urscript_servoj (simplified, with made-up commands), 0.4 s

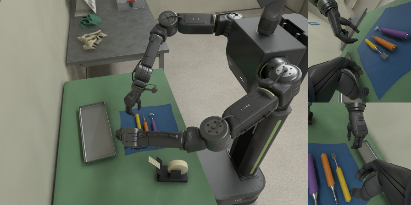R joints 92 22 -114 83 74 -45 42, 581 -40 83, -13 -10 -99, 86 49 -16, 25, tips 13 20 105, 20 58 105, 6 58 106, -9 34 53, -19 34 48. L joints 71 25 -85 50 117 -49 -83, 650 113 49, 25 -5 -97, -7 99 -7, 33, tips 12 -17 104, 20 -62 105, 5 -62 105, -9 -34 56, -18 -33 50. Torso joints 726. Base. Camera 621 750 912, -12 -70 -70, -98 18 -2
right: servoj([1.6070, 0.3782, -1.9941, 1.4501, 1.2921, -0.7851, 0.7333])
right: rq_move(176)
right: set_thumb([0.013, 0.020, 0.105])
right: set_index([0.020, 0.058, 0.105])
right: set_middle([0.006, 0.058, 0.106])
right: set_ring([-0.009, 0.034, 0.053])
right: set_little([-0.019, 0.034, 0.048])
left: servoj([1.2315, 0.4395, -1.4853, 0.8745, 2.0454, -0.8572, -1.4534])
left: rq_move(151)
left: set_thumb([0.012, -0.017, 0.104])
left: set_index([0.020, -0.062, 0.105])
left: set_middle([0.005, -0.062, 0.105])
left: set_ring([-0.009, -0.034, 0.056])
left: set_little([-0.018, -0.033, 0.050])
set_torso([0.726])
set_base([0.000, 0.000, 0.0000])

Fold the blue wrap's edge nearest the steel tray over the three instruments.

right: servoj([1.5083, 0.3988, -1.8718, 1.1949, 1.6371, -0.7652, -0.0662])
right: set_middle([0.005, 0.058, 0.106])
right: set_ring([-0.009, 0.034, 0.055])
right: set_little([-0.018, 0.034, 0.049])
left: servoj([1.2316, 0.4399, -1.4853, 0.8753, 2.0453, -0.8572, -1.4526])
left: set_thumb([0.013, -0.017, 0.104])
left: set_index([0.020, -0.061, 0.105])
left: set_ring([-0.009, -0.033, 0.056])
set_base([0.000, 0.000, -0.0003])
